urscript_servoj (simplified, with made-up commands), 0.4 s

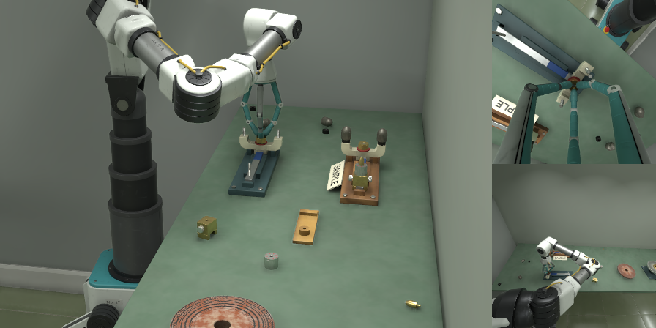R joints 60 49 -60 121 -105 104 155, 391 -153 80, 0 0 -100, 2 100 0, 10, tips 0 -12 199, 9 7 199, -10 5 199. Torso joints 373. Base. Camera 481 -2004 795, -6 91 -40, 100 7 -1
servoj([1.0411, 0.8639, -1.0414, 2.1041, -1.8379, 1.8164, 2.6994])
rq_move(240)
set_thumb([0.000, -0.012, 0.199])
set_index([0.009, 0.007, 0.199])
set_middle([-0.010, 0.005, 0.199])
set_torso([0.373])
set_base([0.000, 0.000, 0.0000])

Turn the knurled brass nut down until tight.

servoj([1.0631, 0.8706, -1.0637, 2.1038, -1.8223, 1.8045, 2.3788])
rq_move(235)
set_index([0.011, 0.007, 0.200])
set_middle([-0.014, 0.006, 0.201])
set_base([0.000, 0.000, -0.0001])
